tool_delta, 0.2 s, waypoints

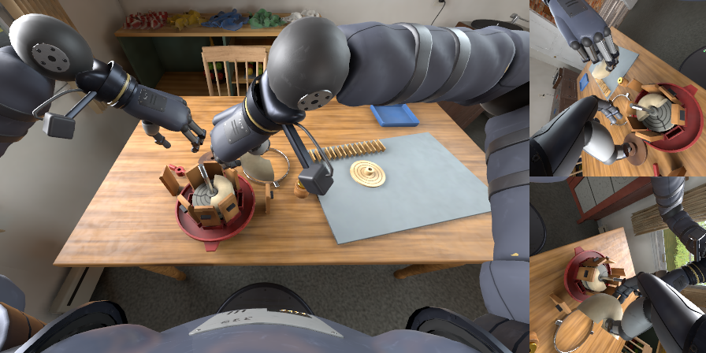R -36 277 257, 11 84 54, -95 24 -19, 34, tips 15 18 124, 23 68 125, 6 67 125, -10 42 56, -22 42 51. L -192 305 317, -11 97 23, -99 -11 -5, 45, tips 15 -17 124, 24 -77 125, 6 -77 125, -10 -40 66, -21 -39 59. Base. Camera 569, 0 80 60, 100 0 0

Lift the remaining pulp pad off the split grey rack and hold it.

R525451507497500495485t500514498i499492498m500494498r500500500l501500500 L517451488495489500499t500500500i500500500m500500500r500500500l500500500 B500500500
